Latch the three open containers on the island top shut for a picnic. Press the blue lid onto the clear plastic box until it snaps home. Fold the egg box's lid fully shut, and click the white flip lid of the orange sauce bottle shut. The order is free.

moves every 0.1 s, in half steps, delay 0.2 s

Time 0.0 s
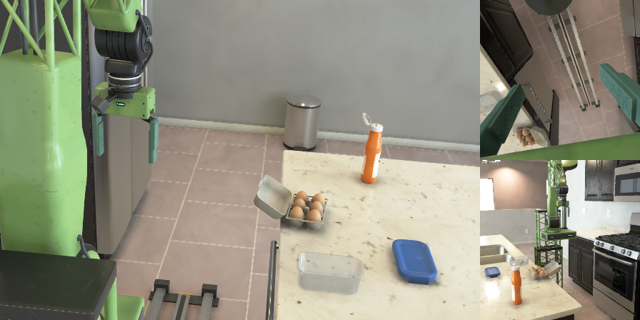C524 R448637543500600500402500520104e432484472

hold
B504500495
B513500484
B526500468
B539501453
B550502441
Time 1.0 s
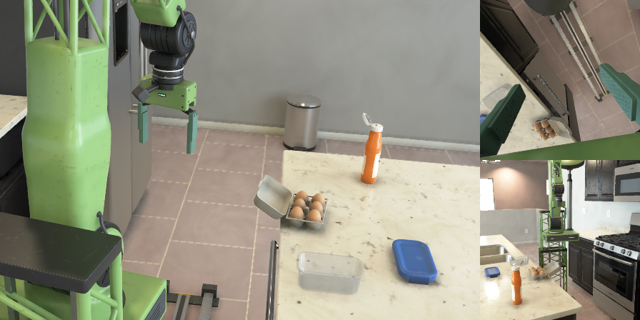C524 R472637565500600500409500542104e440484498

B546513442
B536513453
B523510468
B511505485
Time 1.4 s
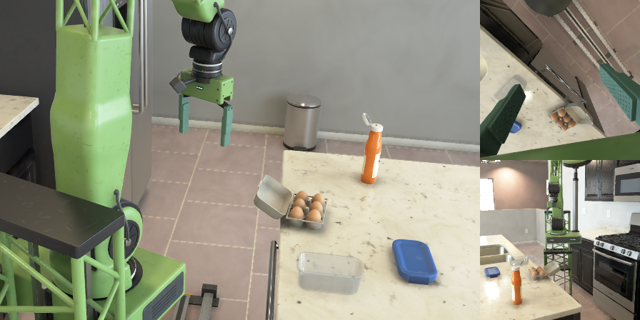C524 R490637578500600500419500558104e446484517

hold
hold
hold
hold
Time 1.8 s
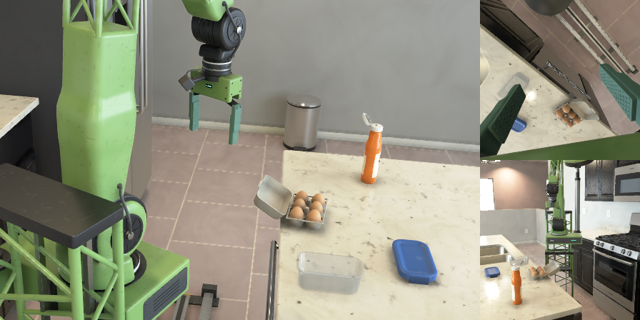C524 R491637578500600500420500560104e447484520

hold
R504504505498494499460
R509512512495486497460
R519522526490474494460
R527532536486464489460
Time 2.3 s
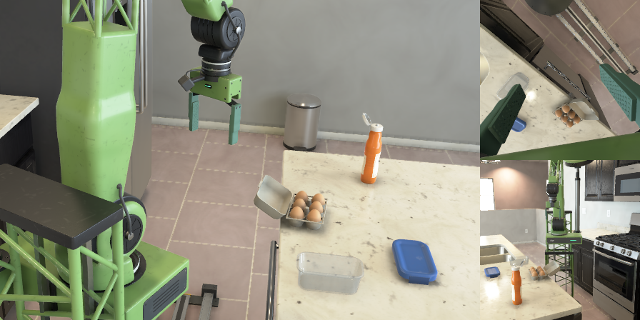C524 R492638580501600498417502555089e448484522

R536540548482452487460
R541546556481446486460
R544550562481442486460
R545552565483440485467
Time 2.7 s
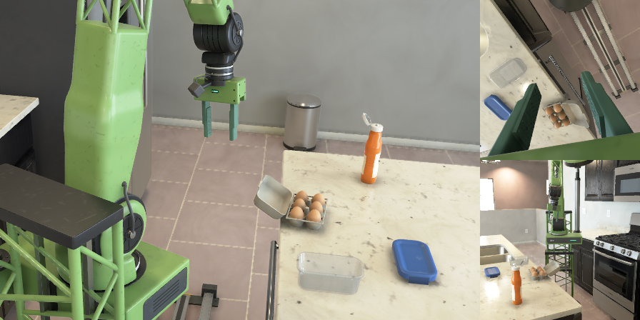C524 R498644588511599489405513529040e458487542

R547552569485440486500
R548554571485440486500
R550556575487440487500
R550556580488440488500
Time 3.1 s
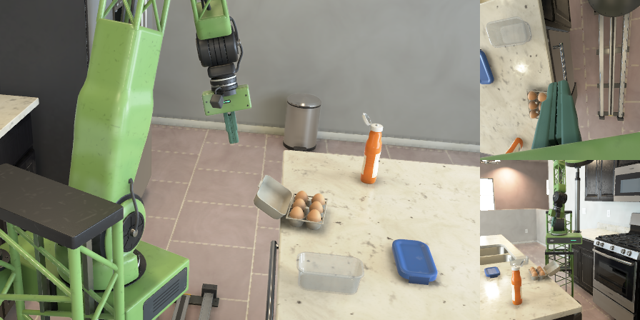C524 R508656602527595485404524484000e467495566

R551558581489440491500
R550560582489438491500
R551560585491440492500
R548560586493440493500
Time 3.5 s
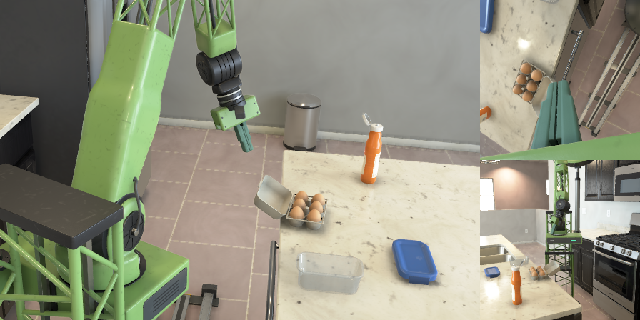C524 R518669619539591491423527442000e475505587

R548560586493442496500
R547560585495444497500
R542554577495450497500
R536546564497456498500
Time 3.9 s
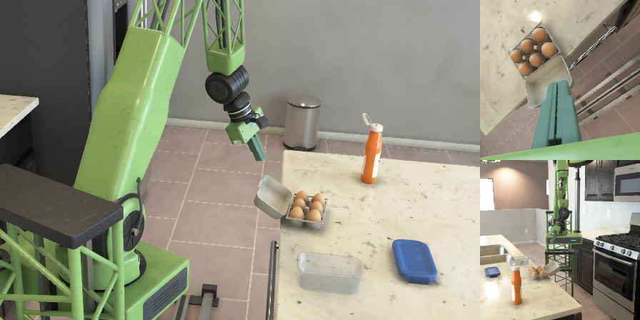C524 R528682638544590503457525413000e485517604

R526530546499468497500
R518518528501482498500
R508506514501492498500
hold
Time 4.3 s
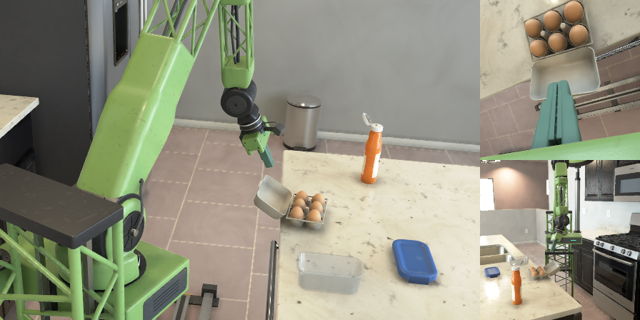C524 R534691650543589513483523404000e491524611

R500498500500500500500
hold
hold
R493506503
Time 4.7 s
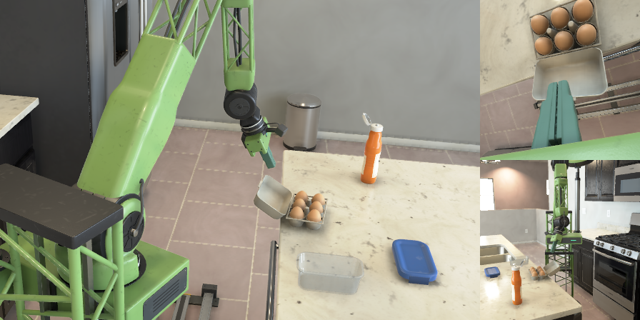C524 R535691651543589514485523404000e491525611

R483514508
R465528516
R448540524
R434552532
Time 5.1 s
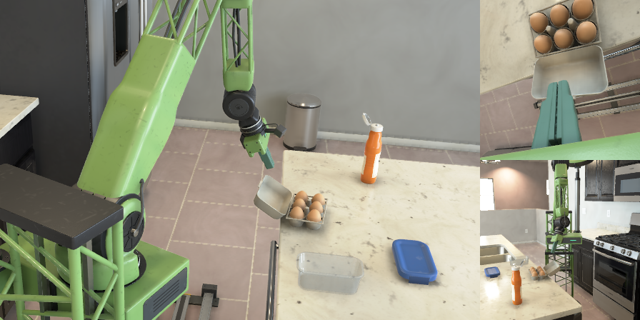C524 R532693653543589514485523404000e490527615

R430560534
R448574527
R475584518
R509584505
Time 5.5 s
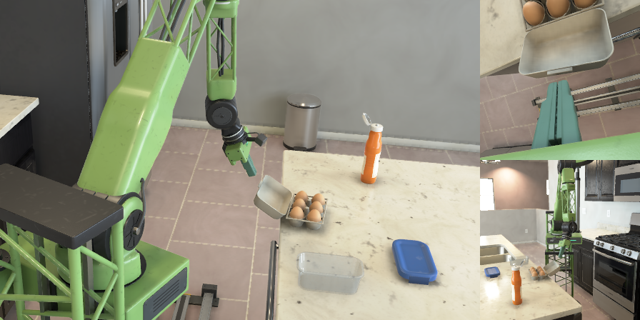C524 R518705659543589514485523404000e483537630

R526574495
R534556490
R536534491
R527496493
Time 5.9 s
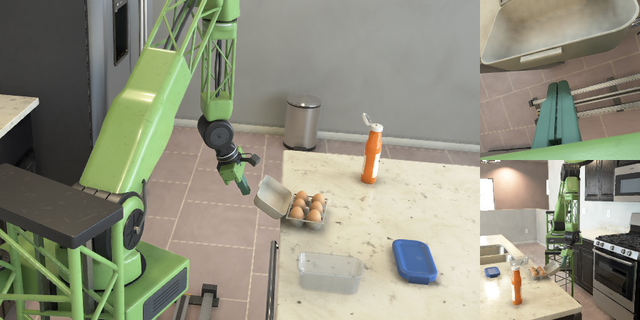C524 R520722659543589514485523404000e490552640

R520464494
R518444494
R522440495
R533438492
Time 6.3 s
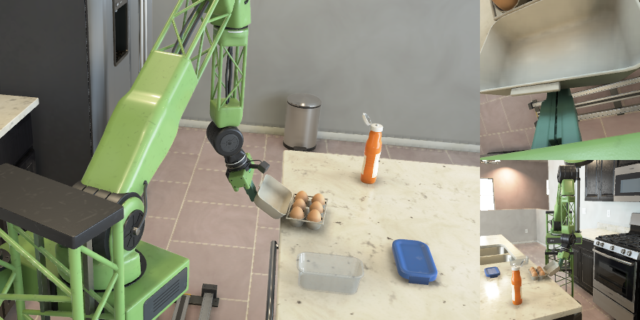C524 R526720658543589514485523404000e493547635

R544438489
R555444487
R565456486
R574472482
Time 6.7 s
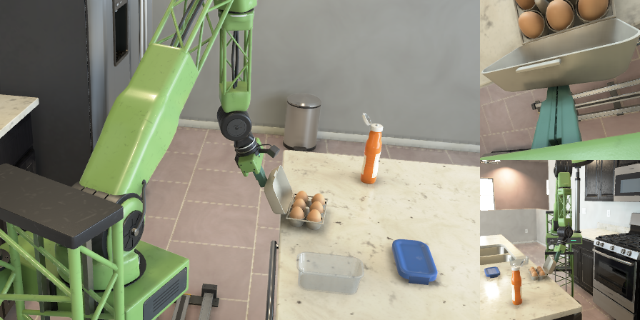C524 R534707656543589514485523404000e496536623

R580488481
R579506482
R576520483
R571524487
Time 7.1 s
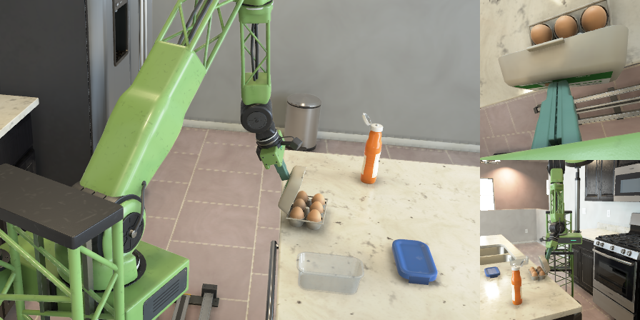C524 R550702653543589514485523404000e507535615

R565522490
R554520493
R547520496
R530522497
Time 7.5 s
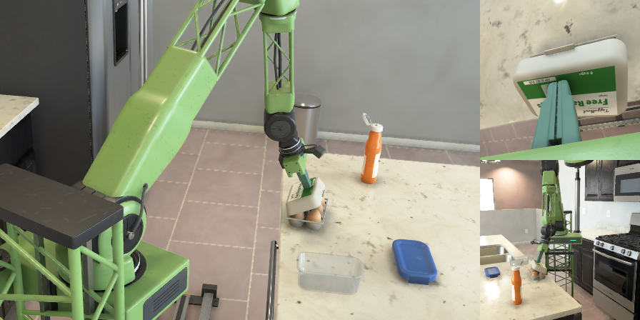C524 R564707650543589514485522404000e518540614

R513522498
R504520500
R500518500
R500512500
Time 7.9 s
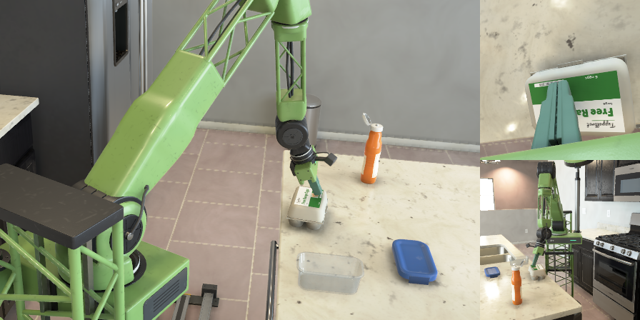C524 R570711650543589514485523404000e522544615

hold
hold
R500494500
R499480502
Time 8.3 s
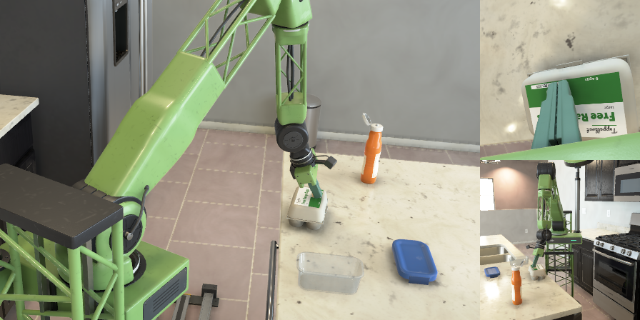C524 R570712650543589514485523404000e523545615

R503454507499498497500
R510436518499496495500
R522432544496494488500
R537440570490490482500
